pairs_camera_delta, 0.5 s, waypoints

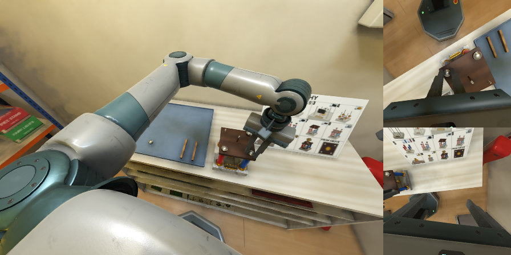R 548 42 301, 0 66 75, 88 35 -31, 128. L 236 98 501, 0 66 75, -82 -43 38, 24. Head 28 49. Camera 611, 0 -66 -75

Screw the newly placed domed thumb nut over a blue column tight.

R: position x=+0 y=+1 z=+0 rotation rx=-0.1 ry=+0.0 rz=+0.0 | L: position x=-1 y=+1 z=+0 rotation rx=+0.6 ry=+47.4 rz=+54.6 grip=-23
